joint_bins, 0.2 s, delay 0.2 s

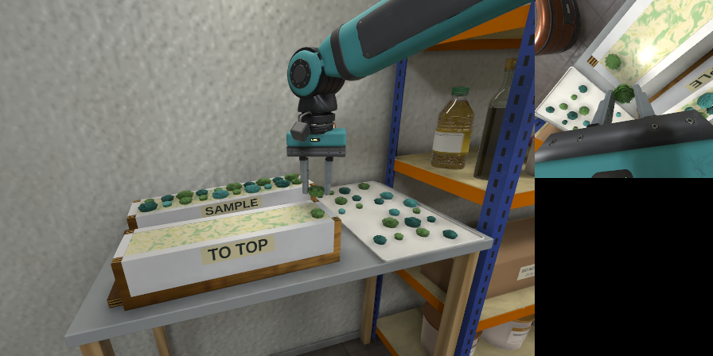R joints -27 8 100 0 72 56, 657 302 132, 0 -1 -100, 48 88 -1, 34. Camera 184 507 334, 92 -20 -33, -23 -97 -5

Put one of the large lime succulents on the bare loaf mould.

128 128 128 128 128 128 72
